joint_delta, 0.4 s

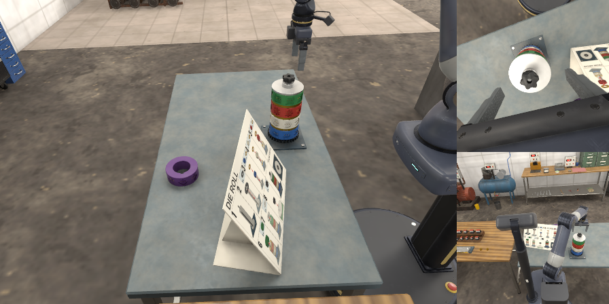R joints 33 34 69 0 77 149, 481 -274 358, 0 0 -100, 3 100 0, 110. Torso joints 575. Base. Camera 742 736 815, 0 -76 -65, -100 3 -4

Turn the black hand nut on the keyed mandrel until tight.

R500423555500524500500 B500500500
